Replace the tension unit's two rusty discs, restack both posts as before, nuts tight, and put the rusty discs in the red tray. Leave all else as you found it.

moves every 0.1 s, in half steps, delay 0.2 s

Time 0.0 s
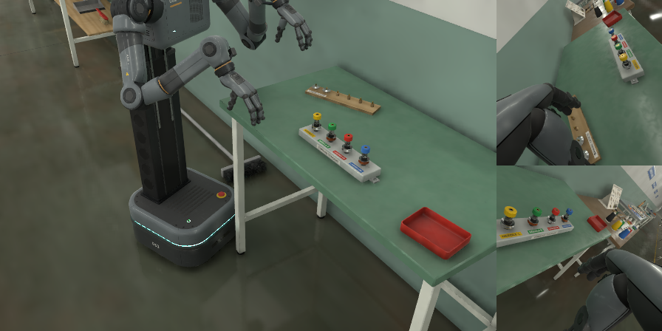C536 R494699597499600500580501441096t517487622i529606624m506607625r482607621e403700630 L536682697500600501420500560096t517513622i529394623m506393625r482393621e501701768

hold
B500500498
B499500493
B497500484
B495500475
R496498499 B494500467
B493500461
R498500500 L498500498 B492500454
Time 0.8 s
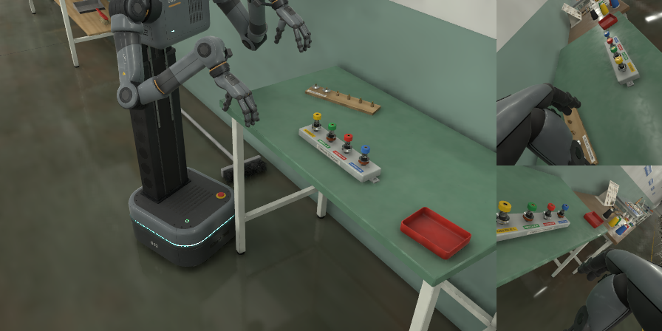C536 R488699594499600500578501437096t517487622i529606623m506607625r482607621e398700631 L534682693500600501423500563096t517513622i529394623m506393625r482393621e502701765

B490500448
R498500500 B489501443
B488501438
B487501432
R498500500 B486501428
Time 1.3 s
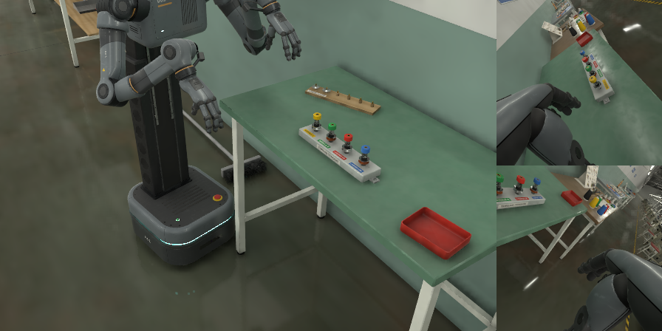C536 R460699587499600500566501425096t517487622i529606623m506607625r482607621e378700638 L523682676500600501435499576096t517513622i529394623m506393625r482393621e504701752

B486501423
L498498500 B485501420
B485501418
B484501416
R500498502 B484502415
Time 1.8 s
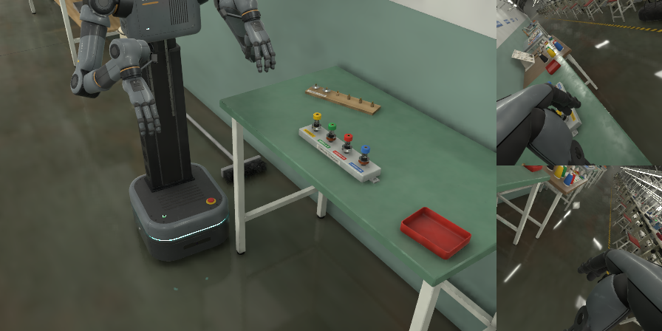C536 R410699585499600500540501408096t517487622i529606623m506607625r482607621e345700662 L496682652500600501461499592096t517513622i529394623m506393625r482393621e501701727

B484502414
B485502416
B485502419
B485502420
B485501422
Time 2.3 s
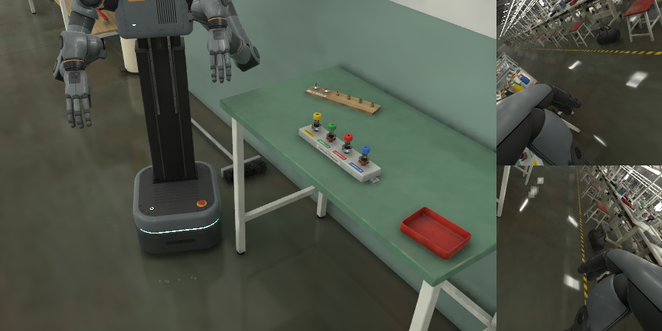C536 R360699600500600501509501400096t517487622i529606623m506607625r482607621e322700694 L463682636501600501492500600096t517513622i529394623m506393625r482393621e491701706

B486501426
B486501430
B487501433
B489501439
L502500500 B490501445
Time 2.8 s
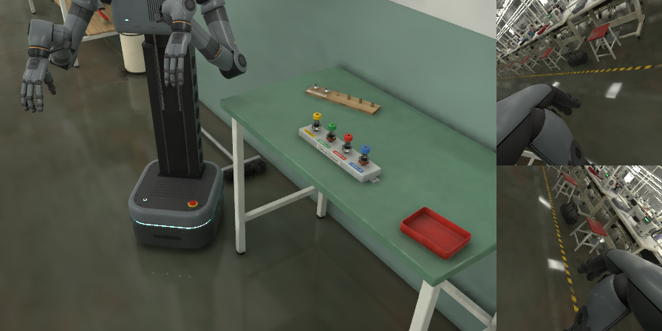C536 R324699623500600501484501401096t517487622i529606623m506607625r482607621e313700720 L433682632501600500517500599096t517513622i529394623m506393625r482393621e480701694

B491501451
R502500498 B492501458
L502500500 B493501465
B495501472
R502500498 L502500498 B497501479
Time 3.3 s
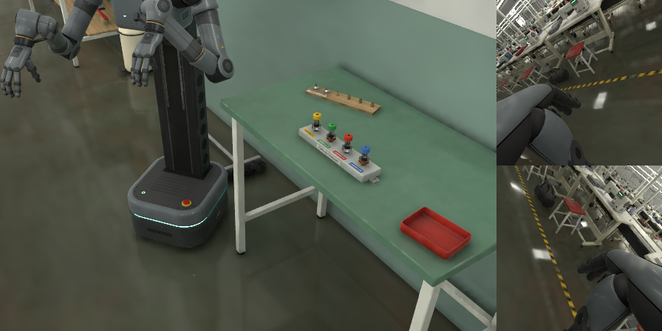C536 R302699647500600501464501407096t517487622i529606623m506607625r482607621e309700744 L410682634501600500537500593096t517513622i529394623m506393625r482393621e468701685

B498501487
R501500496 L502502498 B499501494
B502501501
B508501506
B514501511
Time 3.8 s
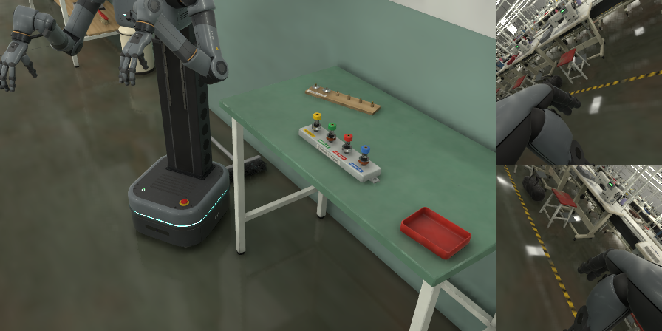C536 R295699656500600501458501409096t517487622i529606623m506607625r482607621e309700752 L402682635501600500543500590096t517513622i529394623m506393625r482393621e464701683

B520501514
B526501517
B532501520
R500502498 L500500498 B537501524
B542501529
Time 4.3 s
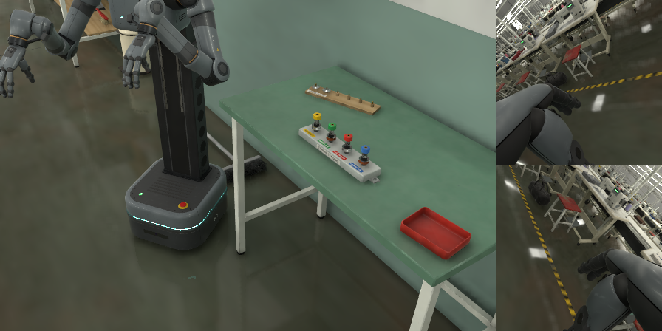C536 R298698642500600500463500407096t517487622i529606623m506607625r482607621e307700739 L406682628501600500538500593096t517513622i529394623m506393625r482393621e465702679

B547502534
R503500496 B551502538
L503502496 B556502542
B559502544
B563503548
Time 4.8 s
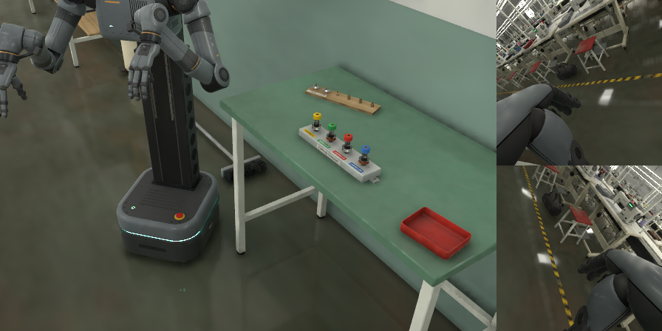C536 R307699603500600501477500403096t517487622i529606623m506607625r482607621e301700695 L416682604501600500524500597096t517513622i529394623m506393625r482393621e467701661

B566503551
B568503553
B570503554
Le492504500 B572504557
B573504558
